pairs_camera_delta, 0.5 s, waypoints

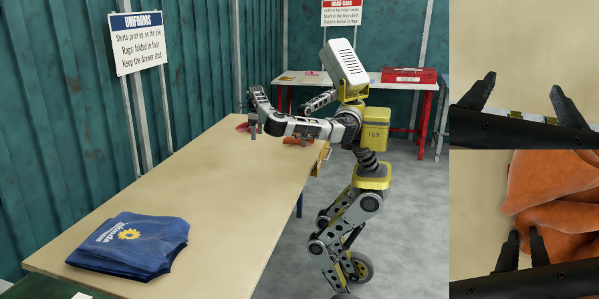R 464 -30 2125, 5 93 37, 16 -37 91, 16. L 156 -72 1742, 5 93 38, 41 -36 84, 80. Base. Camera 1620, -5 -93 -37

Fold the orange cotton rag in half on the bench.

R: position x=+1 y=+1 z=+7 rotation rx=-0.1 ry=+0.0 rz=-0.2 grip=-11 | L: position x=+0 y=+0 z=+0
